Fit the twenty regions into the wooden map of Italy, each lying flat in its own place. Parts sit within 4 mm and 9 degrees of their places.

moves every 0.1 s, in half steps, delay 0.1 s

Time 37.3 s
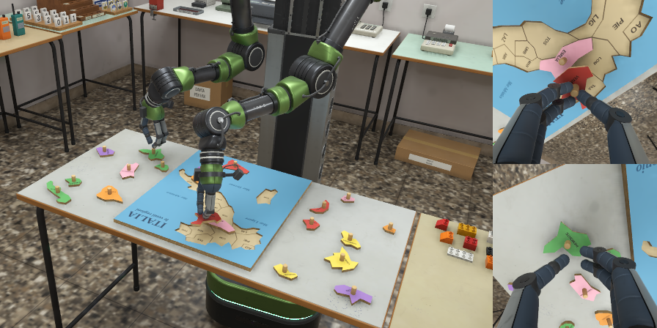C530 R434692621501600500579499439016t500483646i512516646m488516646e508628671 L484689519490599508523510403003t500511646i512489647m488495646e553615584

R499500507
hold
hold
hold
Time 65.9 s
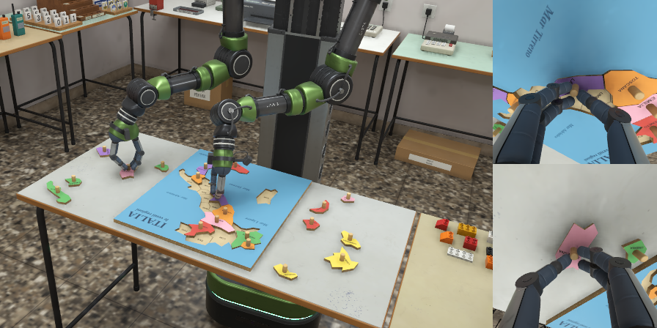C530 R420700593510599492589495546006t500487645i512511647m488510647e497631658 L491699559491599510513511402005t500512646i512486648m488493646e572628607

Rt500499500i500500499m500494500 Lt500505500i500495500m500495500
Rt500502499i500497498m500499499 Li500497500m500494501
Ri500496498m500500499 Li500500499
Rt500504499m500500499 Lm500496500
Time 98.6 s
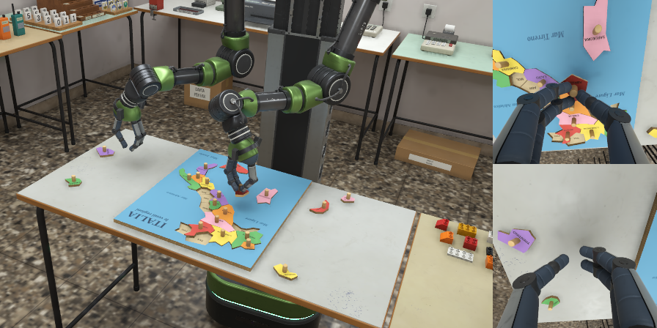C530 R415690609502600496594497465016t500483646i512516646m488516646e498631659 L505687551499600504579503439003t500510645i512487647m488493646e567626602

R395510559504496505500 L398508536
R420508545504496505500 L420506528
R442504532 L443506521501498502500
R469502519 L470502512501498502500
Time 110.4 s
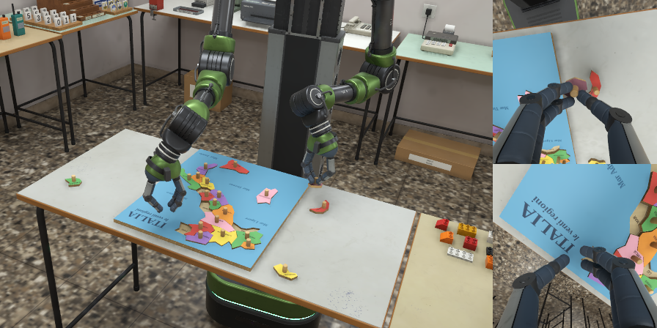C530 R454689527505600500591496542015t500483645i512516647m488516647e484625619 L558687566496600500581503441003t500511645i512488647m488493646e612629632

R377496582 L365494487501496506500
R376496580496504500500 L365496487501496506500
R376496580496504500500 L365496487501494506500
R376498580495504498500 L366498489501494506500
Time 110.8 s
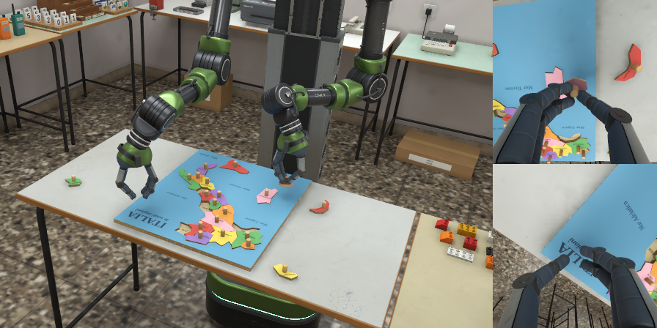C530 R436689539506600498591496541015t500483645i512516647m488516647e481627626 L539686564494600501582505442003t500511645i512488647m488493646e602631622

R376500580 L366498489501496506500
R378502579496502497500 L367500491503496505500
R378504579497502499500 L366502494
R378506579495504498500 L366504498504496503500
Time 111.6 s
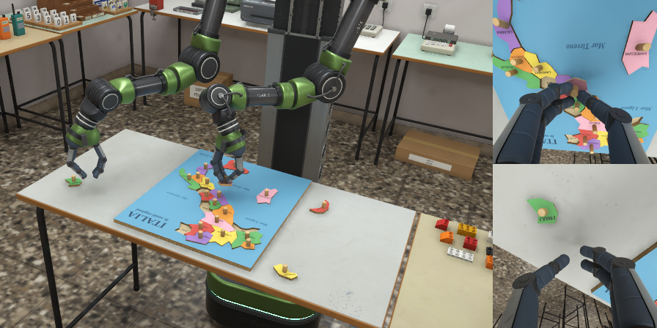C530 R396691563509599493592495538015t500483645i512516647m488516647e471628634 L494688563492600503585508447003t500511645i512488647m488493646e566626605

R425504552 L422506522505498491500
R449504536498502501500 L445504520504498494500
R470500521 L470502512
Li500505498
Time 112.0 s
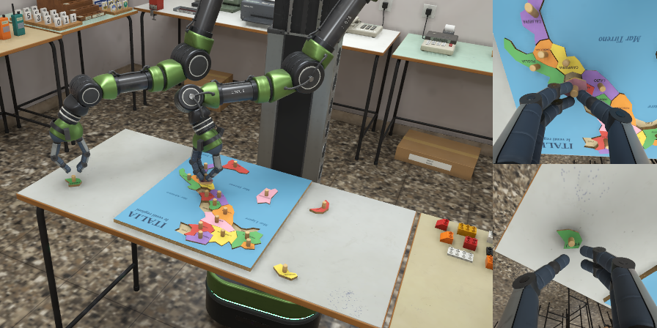C530 R383692572509599491593495537015t500483645i512516647m488516647e464626634 L481689566497600505586505449003t500511645i512488647m488493646e548617601

L497498504500500500500
hold
hold
hold
hold
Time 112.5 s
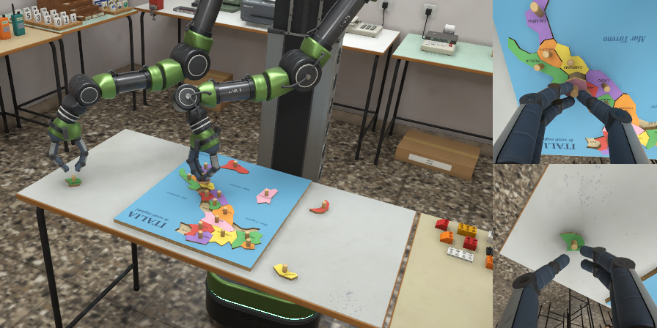C530 R382692572509599491593495537015t500483645i512516647m488516647e464626634 L480689567498600505586505449003t500511645i512489647m488493646e547617601

hold
R506496499 L505498502
hold
hold
hold
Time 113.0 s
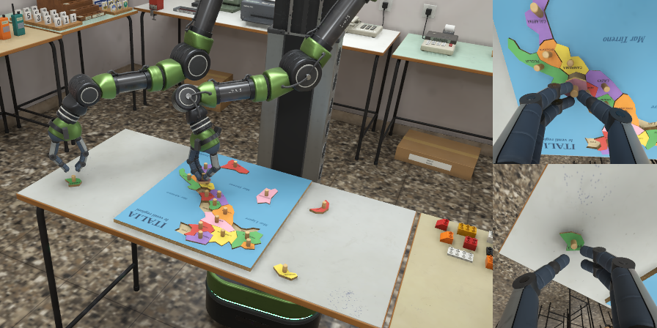C530 R383692572509599491593495537015t500483645i512516647m488516647e464626634 L480689567497600505586505449003t500511645i512489647m488493646e547617601

hold
R503510501 L503518501
R503520501 L504536503499502498500
R503530501 L504548503
R503530501 L504546503
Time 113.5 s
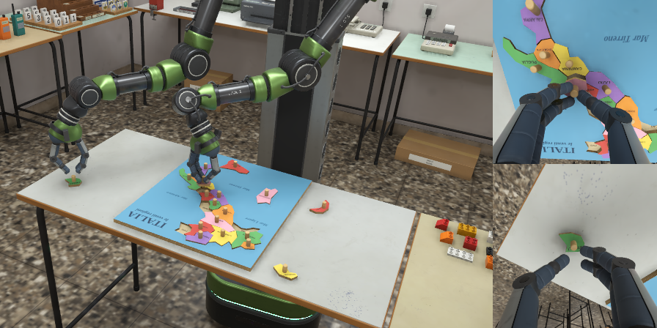C530 R383694572509599491593495537015t500483645i512516647m488516647e464626634 L480693567498600505586504448003t500511645i512489647m488493646e547616601

R501528502 L503532501
R501524502 L500520500
R503518501 L502512499
R503512501 L503508501
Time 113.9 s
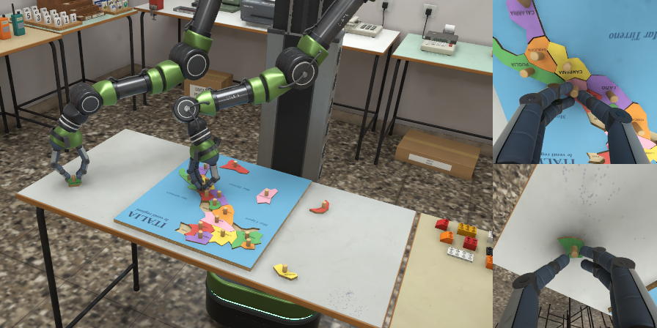C530 R383699572509599491593495537015t500483645i512516647m488516647e463625633 L480699567498600505585504448003t500511645i512489647m488493646e544615600

hold
hold
hold
Rt500504500i500495500m500496500 Lt500498500i500504499
Ri500494500m500495500 Lt500499500i500501500
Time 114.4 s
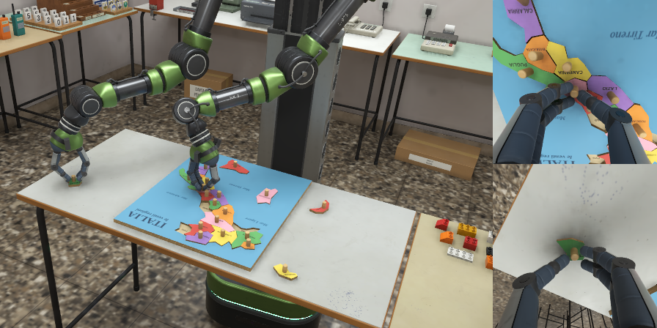C530 R383700572509599491593495537015t500483645i512516647m488516647e463625633 L480699567498600505585504448003t500511645i512489647m488493646e544615600

Rt500504500i500494499m500495500 Lt500501500i500499500m500499500
Rt500505500i500494499m500495500 Lt500502500i500498500m500497500
Rt500499500i500499500m500495500 Lt500504500i500497500m500496500
Rt500499500m500495500 Lt500505500i500496500m500495500
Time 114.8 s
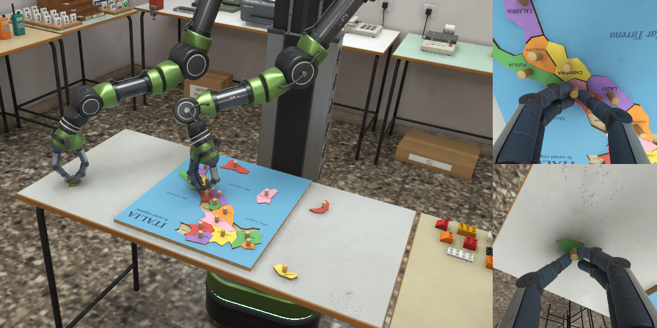C530 R383700572509599491593495537006t500487646i512511647m488510647e463625633 L480699567498600505585504448006t500512646i512487647m488492646e544615600

Rt500502499i500497499m500499499 Lm500494501
Rt500505499m500500499
hold
Ri500497499 Li500500499m500498500
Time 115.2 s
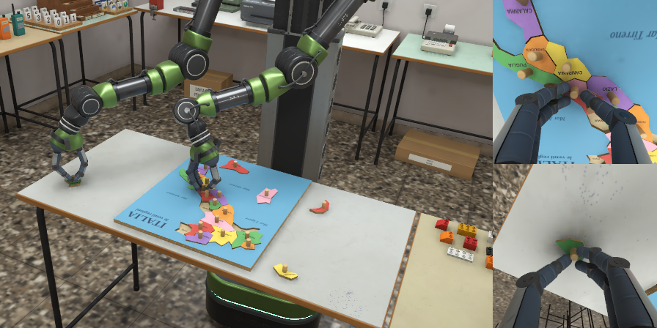C530 R383700572509599491593495537004t500488645i512511647m488507646e463625633 L480699567498600505585504448015t500517646i512484647m488486646e544615600

R503494501t500502499 L503494501
R503476501 L503476501m500499500
R504456500 L504456500
R513442494500502500500 L512454497
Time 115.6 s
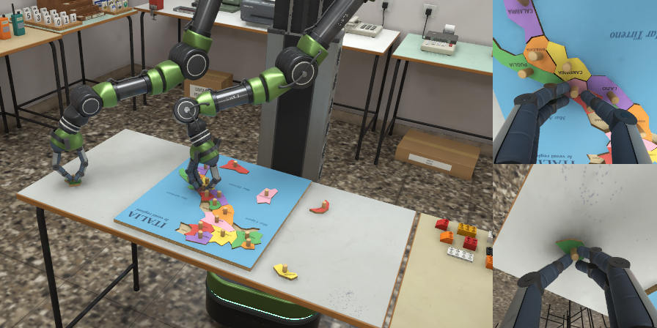C530 R383699572509599491593495537004t500488645i512511647m488507646e463625633 L480698567498600505585504448016t500517646i512484646m488485646e544615600

R525440488500506500500 L525464492499500503500
R548448475502514499500 L548476485498498505500
R570460462502520499500 L569484478496498506500
R592472447502528499500 L593486471496496506500
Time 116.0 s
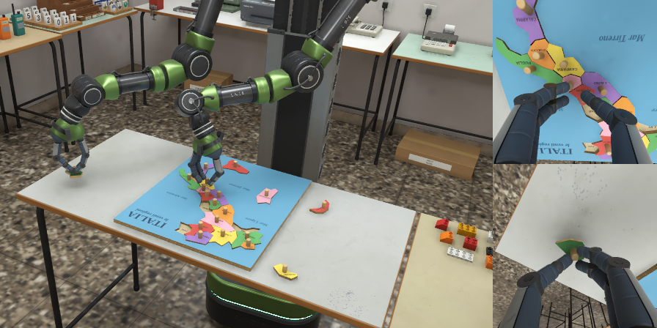C530 R387690569509599491594495533004t500488645i512511647m488507646e467627634 L485692565497600504585505448016t500517646i512484646m488485646e553620602

R609480436502532499500 L609486467496494506500
R618486432501536497500 L618488469496494506500
R622488430501536497500 L623488474496494506500
R622492430501536497500 L623492478497494504500
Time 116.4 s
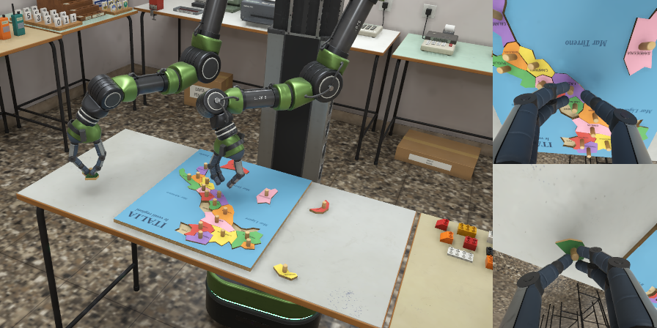C530 R404687559508599491599494515004t500488645i512511647m488507646e474628633 L501690560493600502587507451016t500517646i512484646m488485646e570628605

R622494430501536497500 L625494482498494501500
R621494428501538497500 L625496486498494496500
R621496428501538497500 L626498490
R621498428499538498500 L625500493497494495500
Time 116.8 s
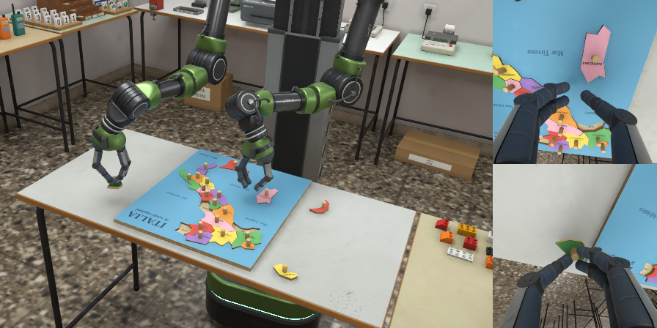C530 R421686549507599490600493498004t500488645i512511647m488507646e477628630 L519689557492600501588508453016t500517646i512484646m488485646e582630610

R622500430499536498500 L624502495499494494500
R622502430501536497500 L625504497499494494500
R622504430501536497500 L623506498499494494500
R620506431501538497500 L623508498499494494500
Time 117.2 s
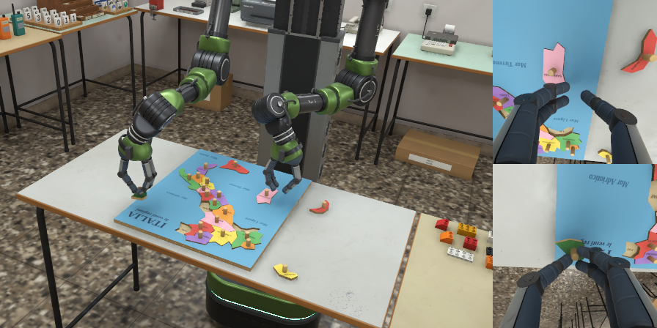C530 R441686537505599489597492477004t500488645i512511647m488507646e481626622 L539689556494600500590505456016t500517646i512484646m488485646e594632617

R618508432501536497500 L621510497499494494500
R609508436501534497500i500496498 L615510498499494494500
R597508444501530497500 L601510498499496494500
R575506457499524498500 L577508498
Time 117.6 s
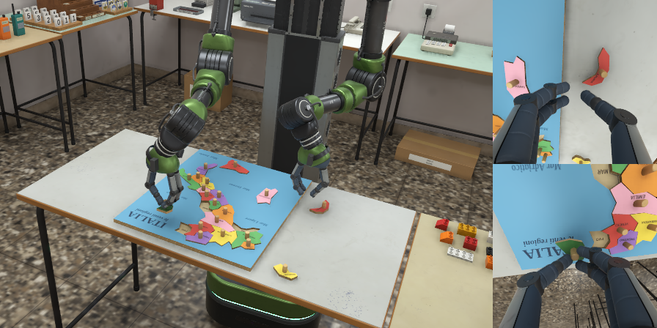C530 R462688524504599488589491456004t500488645i512511647m488507646e486619607 L561691555498600500591502459016t500517646i512484646m488485646e604631628

R554504469499516498500 L555506500500498496500
R532502483499510498500 L531504500
hold
hold
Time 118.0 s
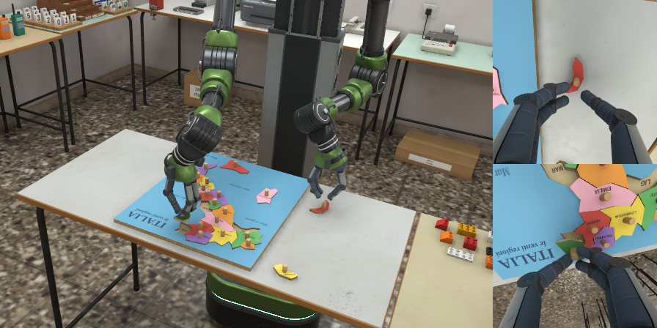C530 R470689519503599488585491448004t500488645i512511647m488507646e488617602 L570692555499600500592501460016t500517646i512484646m488485646e605630631

R501498502
hold
L501498502
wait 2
R497500504
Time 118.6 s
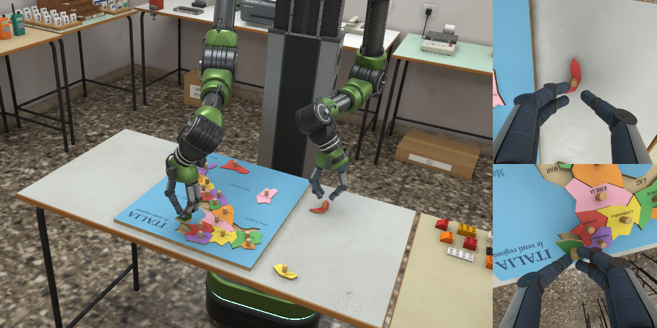C530 R471689519504599488584490447004t500488645i512511647m488507646e488616602 L570692555500600500592500460016t500517646i512484646m488485646e605630631

hold
hold
hold
hold
R501516502503504501500 L499510503
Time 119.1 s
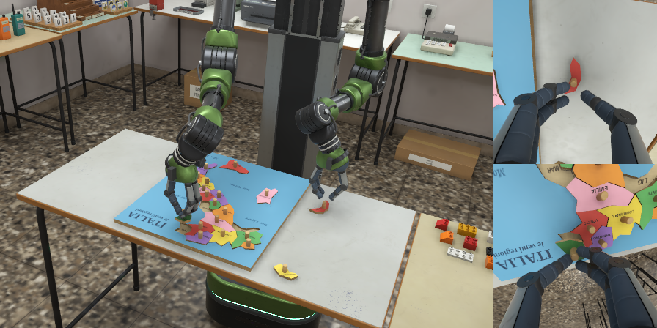C530 R470689519504599488584490447004t500488645i512511647m488507646e488616602 L570692555500600500592500460016t500517646i512484646m488485646e605630631

R503536501504508503500 L497522504
R502546499504508503500 L497530504
R502546499 L499534503498500501500
R501534502 L498530501
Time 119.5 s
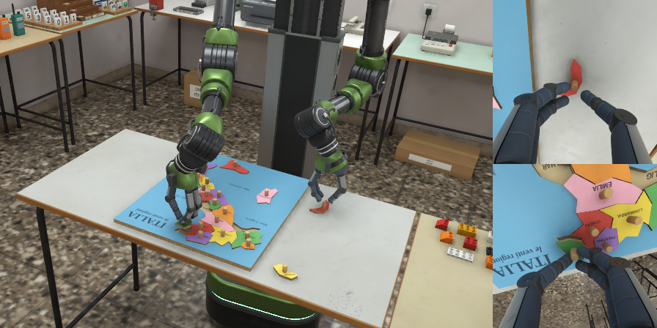C530 R471695519502599490582492444004t500488645i512511647m488507646e488614599 L570696555500600500592500460016t500517646i512484646m488485646e605630631

R501522502 L501526502
R500512504 L499518503
R499506503 L501512502
hold
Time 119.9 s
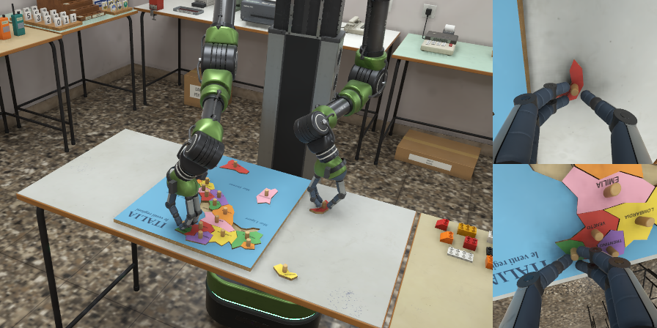C530 R471699519502599490582493444004t500488645i512511647m488507646e488613596 L570700555500600500592500460016t500517646i512484646m488485646e605630631

hold
hold
L499500503
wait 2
Rt500501500i500498499 Lt500494499i500505500m500504500
Rt500501500i500500501
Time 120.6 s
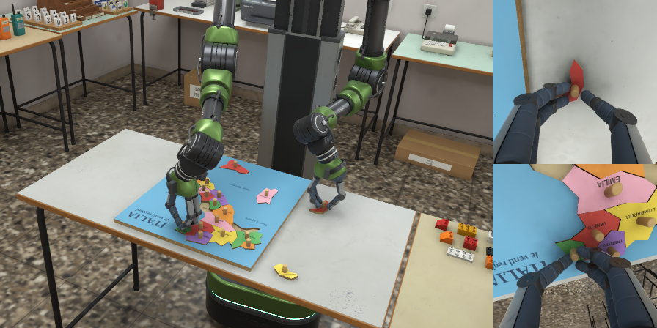C530 R471699519502599490582492444004t500488645i512511647m488507646e488613596 L570701555500600500592500460014t500516646i512485646m488485646e605630631

Rt500498500i500502500m500502500 Lt500495500i500505500m500504500
Rt500497500i500503500m500503500 Lt500496500i500505500m500504500
Rt500496500i500504499m500505500 Lt500501500i500500499m500504500
Rm500506500 Lm500505500
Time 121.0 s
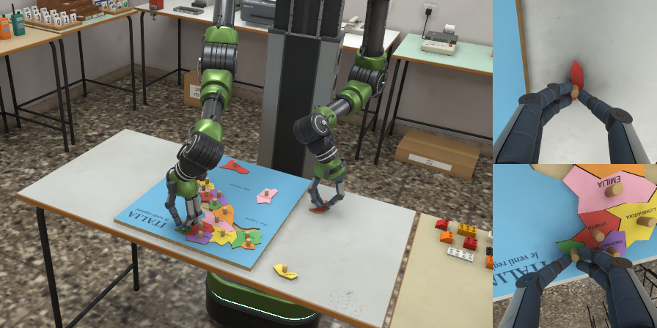C530 R471699519502599490582492444008t500486645i512514647m488509646e488613596 L570701555500600500592500460006t500512646i512488647m488490646e605630631

R501498502t500498500i500502500 Lm500505500
Rm500504501 Lm500502500
Rt500499500 Lt500497499i500502500m500500499
hold
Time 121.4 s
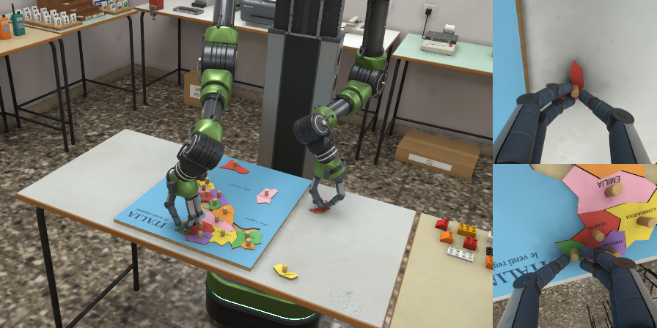C530 R471699519502599490582492444015t500484645i512516647m488515646e488613596 L570701555500600500592500460005t500513645i512488646m488494646e605630631

R501486502 L500488500
R501464502 L501468502
R496444506 L497450499500502500500
R490434516 L489440496500506500500t500499500
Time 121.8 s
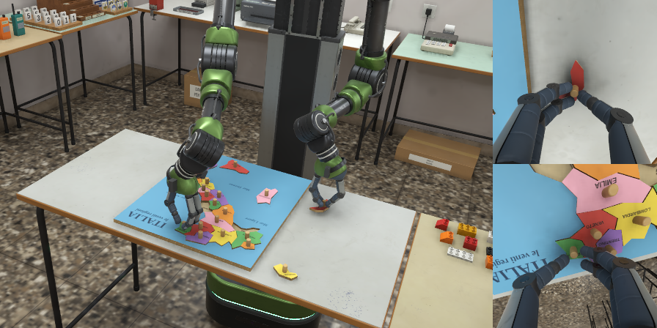C530 R471696519502599490582492444016t500483645i512516647m488515647e488613597 L570698555500600500592500460004t500512645i512488647m488493646e605630631

R476436534502500499500 L473444486502512499500
R464444553 L456454477502520499500
R448454572504500500500 L438466468502530499500
R436462589 L423476460502538499500
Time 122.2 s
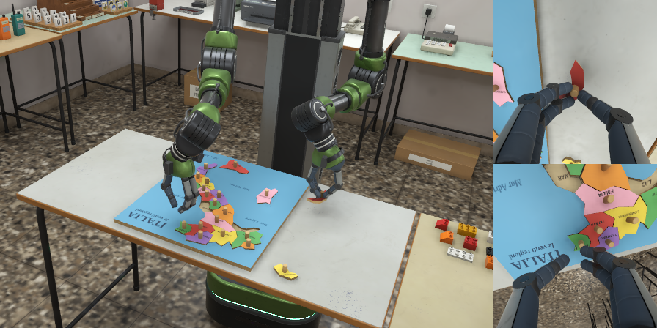C530 R466685526502599490582493444016t500483645i512516647m488515647e487620607 L564689551500600501588500452005t500512645i512488647m488493646e603631627

R428466599505500502500 L414482455502542499500
R425470607 L410488452502544499500
R423472608505500502500 L408490451503544501500
R423476608505500502500 L408494451503544501500
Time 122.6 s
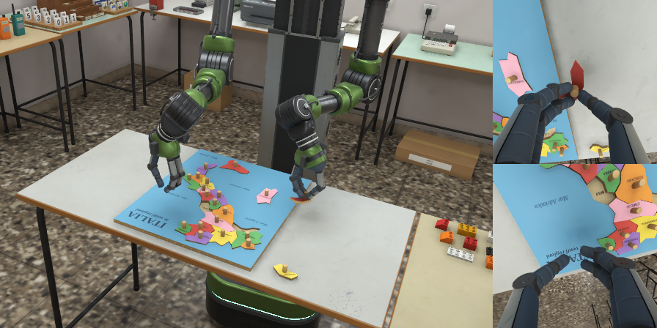C530 R455681540502600492582494444016t500483645i512516647m488515647e485624618 L552687545501600502576500434005t500512645i512488647m488493646e598632620

R423476608505500502500 L409496450503544501500
R422480609505500502500 L409498450501544502500
R422482609505500502500 L409500450501544502500
R422484609505502502500 L409502450501544502500
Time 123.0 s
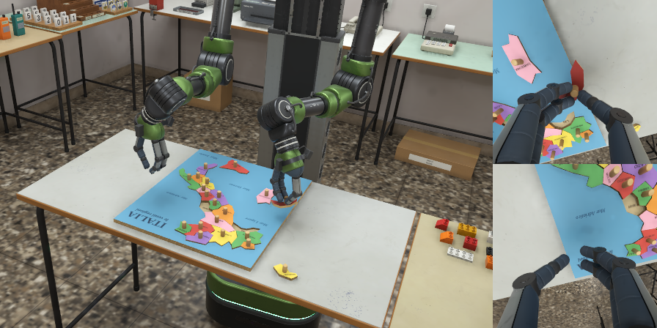C530 R441677559501600495582496444016t500483645i512516647m488515647e484629633 L535687535501600503555502416005t500512645i512488647m488493646e586631609

R423486608505500502500 L409504450503546501500i500503499
R423488608505500502500 L409506450504544503500
R426490605505500502500 L413508453502542504500
R433492597 L422510458502538504500i500502499
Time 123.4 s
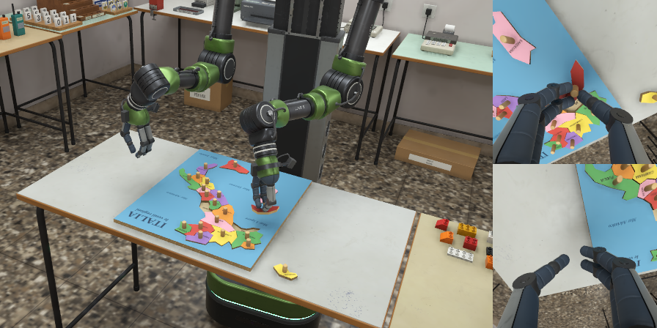C530 R428675577501600498582498443016t500483645i512516647m488515647e485631642 L520688527502600505532504405004t500512645i512488646m488493646e577628600

R445494580504500503500 L436508464501532502500
R460496559504500503500 L452506474501524502500
R474498539 L470504483501516502500
hold
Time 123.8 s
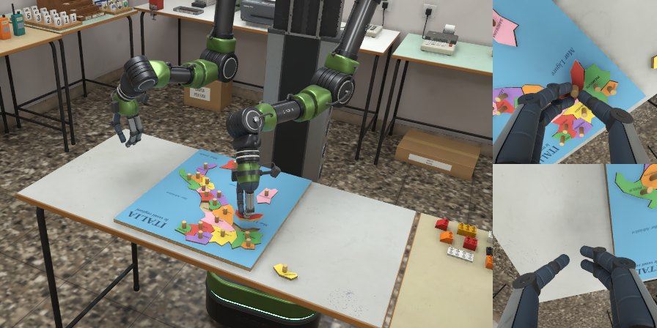C530 R420674588500600499582499443016t500483645i512516647m488515647e486631647 L511689522502600506517505402004t500512645i512488646m488493646e570625595

L496500497
R502498504 L500498500
hold
hold
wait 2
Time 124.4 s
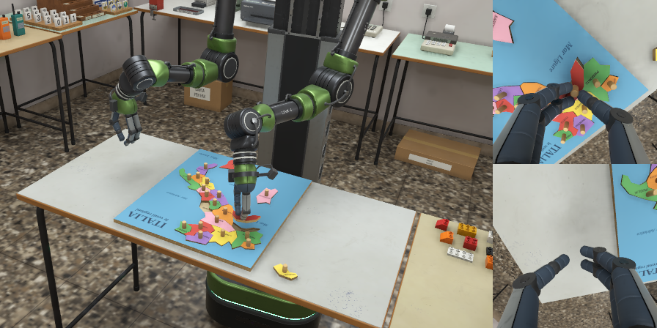C530 R419674589500600500582500443016t500483645i512516647m488515647e486631647 L510689522502600506515505401004t500512645i512488646m488493646e570625594

hold
R504498498
hold
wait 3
Rt500492500i500508500m500509500 L504516503497504504500
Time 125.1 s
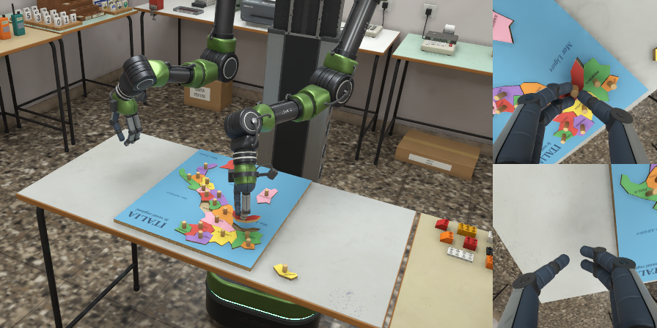C530 R420674588500600500582500443016t500483645i512516647m488515647e486631647 L510689522502600506515505401004t500512645i512488646m488493646e570625594

Rt500483500i500516500m500517500 L506532504497506508500
Rt500477500i500523500m500524500 L506546504
Rt500482500 L505544502498502505500
L504534503
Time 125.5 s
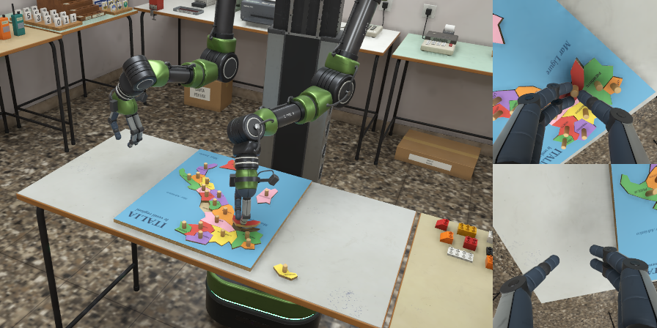C530 R420674588500600500582500443058t500462646i512536647m488537647e486631647 L510695522499600504513505401004t500512645i512488646m488493646e571626595

L503522501
L501512502
L501508502
hold
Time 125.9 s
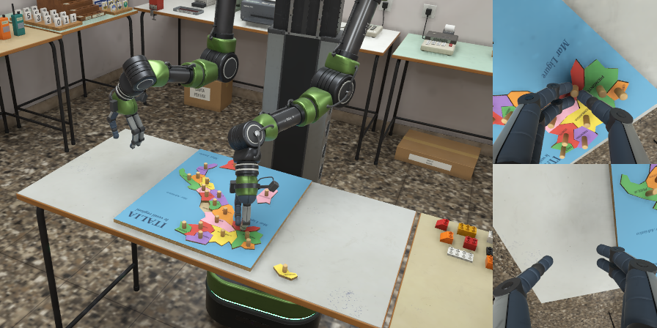C530 R420674588500600500582500443065t500458646i512540647m488541647e486631647 L510698522498600504513504401004t500512645i512488646m488493646e571626595

hold
L503500501
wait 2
Li500501500
Lt500501500i500500501
Lt500502500i500498500m500498500
Lt500503500i500497500m500497500
Lt500504500i500496499m500496500
Li500498500m500494501
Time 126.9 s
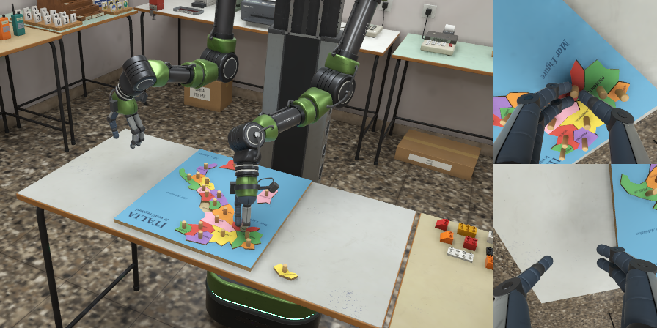C530 R420674588500600500582500443066t500458646i512540647m488541647e486631647 L510699522498600504513504401008t500514645i512487647m488492646e571626595

Lm500494501
hold
L501486502
L501464502
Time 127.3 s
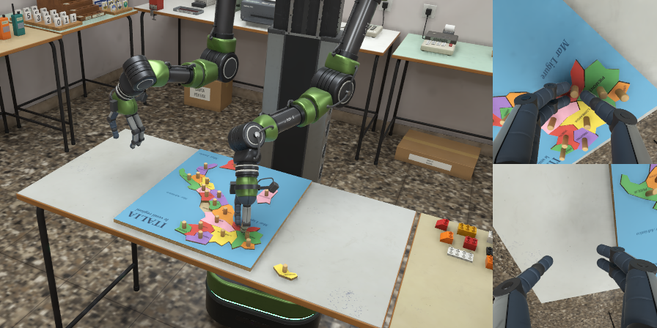C530 R420674588500600500582500443066t500458646i512540647m488541647e486631647 L510699522498600504513504401015t500517645i512484646m488485646e571626595

L505452496m500499500
L513458485500498500500
L525470468500494500500
L538480446497490499500
